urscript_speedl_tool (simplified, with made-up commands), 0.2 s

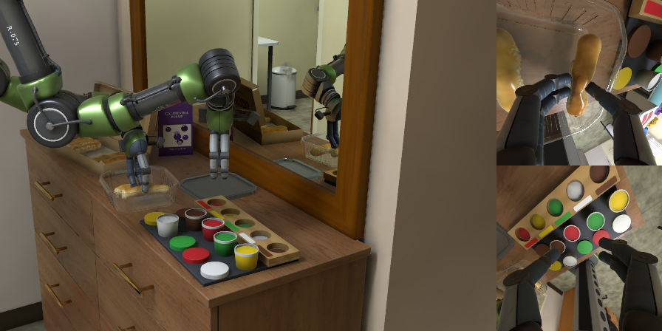R -54 490 1357, 0 100 0, 2 0 -100, 58, tips 0 -38 145, 12 37 146, -12 37 146. L -266 638 1592, 19 92 -35, 44 -40 -80, 20, tips 0 17 145, 12 -20 146, -12 -19 147. Base. Camera 1588, 1 34 94, 100 -2 0

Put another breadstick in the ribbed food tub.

right: speedl(in_tool([0.000, 0.000, 0.000, 0.00, 0.00, 0.00]), a=5)
right: rq_move(138)
right: set_thumb([0.000, 0.000, 0.000])
right: set_index([0.000, 0.000, 0.000])
right: set_middle([0.000, 0.000, 0.000])
left: speedl(in_tool([-0.002, -0.005, 0.050, 0.00, 0.00, 0.00]), a=5)
left: rq_move(222)
left: set_thumb([0.000, 0.000, 0.000])
left: set_index([0.000, 0.000, 0.000])
left: set_middle([0.000, 0.000, 0.000])
set_base([0.000, 0.000, 0.00])
